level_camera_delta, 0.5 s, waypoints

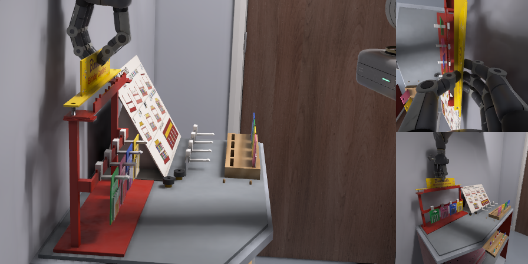R -208 194 1293, -15 99 1, -99 -15 8, 0, tips 0 -13 175, 30 8 178, 0 8 178, -30 8 178. Base. Camera 564, 1 27 96, 100 -4 0

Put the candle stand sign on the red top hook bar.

R501503500t500517492i500491497m500489496r500492497 B500500500
